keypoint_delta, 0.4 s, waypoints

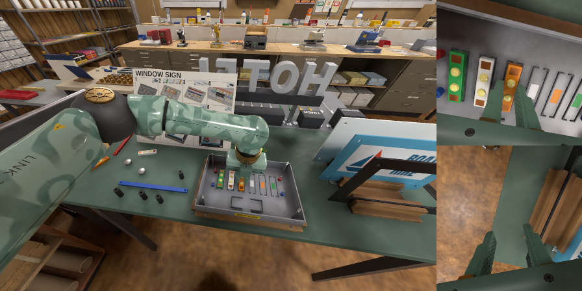R 500 305 95, 0 100 1, -36 -1 93, 40. L 81 426 277, 0 100 1, 99 0 -15, 17. Base. Head 0 44. Camera 448, 0 69 72, 100 0 0

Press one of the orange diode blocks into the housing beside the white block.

R500500502499501500499501500 L499504502484501499517501494 B500500500
